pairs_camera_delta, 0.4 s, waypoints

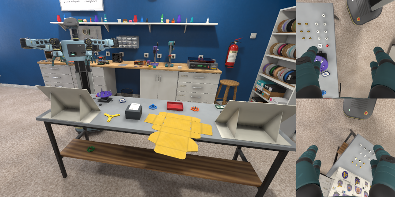R -916 -358 1475, -1 91 42, 90 -17 40, 112, tips 19 -66 131, 19 66 131, -19 66 131, -19 -66 131. L -627 -388 1551, -2 91 42, 16 -41 90, 112, tips 19 66 131, 19 -66 131, -19 -66 131, -19 66 131. Base. Camera 637, 2 -91 -42

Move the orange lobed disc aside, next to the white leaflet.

R: position x=+0 y=+0 z=+0 rotation rx=-0.1 ry=+0.2 rz=-0.1 index index_x=+0 index_y=+0 index_z=+0 middle middle_x=+0 middle_y=+0 middle_z=+0 ring ring_x=+0 ring_y=+0 ring_z=+0 | L: position x=+0 y=+0 z=+0 rotation rx=-0.5 ry=+0.0 rz=+0.0 thumb thumb_x=+0 thumb_y=+0 thumb_z=+0 ring ring_x=+0 ring_y=+0 ring_z=+0 | base forward=+19 left=+117 turn_left=-9.2
